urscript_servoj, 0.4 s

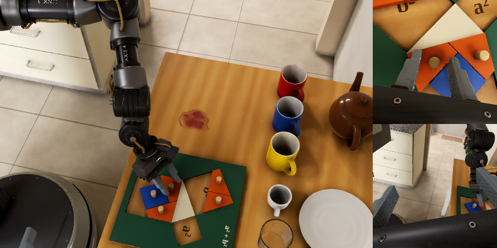R joints 44 66 -26 123 -47 48 -129, 392 -216 326, -14 97 -18, 91 20 36, 110. L joints 91 20 -114 95 -44 -24 -47, 623 84 43, 47 -24 -85, -45 -89 0, 38. Torso joints 656. Camera 788 -378 1117, -13 52 -84, 97 24 -1
servoj([0.7618, 1.1567, -0.4462, 2.1431, -0.8138, 0.8450, -2.2576]) # right
rq_move(0) # right
servoj([1.5913, 0.3419, -1.9933, 1.6606, -0.7618, -0.4172, -0.8134]) # left
rq_move(168) # left
set_torso([0.656])

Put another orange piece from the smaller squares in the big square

servoj([0.7635, 1.1553, -0.4479, 2.1404, -0.8159, 0.8455, -2.2594]) # right
servoj([1.6377, 0.3220, -1.9620, 1.5622, -0.7947, -0.3118, -0.8485]) # left
